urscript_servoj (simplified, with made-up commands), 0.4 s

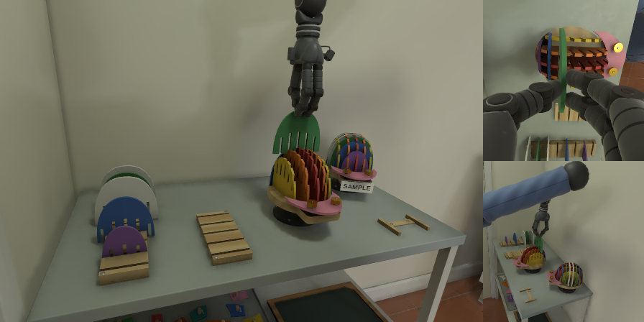R joints 129 45 -125 117 -72 24 7, 669 -277 1105, -5 4 -100, -86 51 7, 0, tips 0 -12 176, 15 10 178, -15 11 178. Torso joints 716. Camera 266 432 1216, 62 -72 -32, -75 -66 5
servoj([2.2444, 0.7827, -2.1894, 2.0334, -1.2529, 0.4207, 0.1302])
rq_move(255)
set_thumb([0.000, -0.012, 0.176])
set_index([0.015, 0.010, 0.178])
set_middle([-0.015, 0.011, 0.178])
set_torso([0.716])

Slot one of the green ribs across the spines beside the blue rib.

servoj([2.1932, 0.7844, -2.2139, 2.0431, -1.2062, 0.3573, 0.1412])
set_thumb([0.000, 0.011, 0.165])
set_index([0.015, -0.008, 0.170])
set_middle([-0.015, -0.006, 0.170])
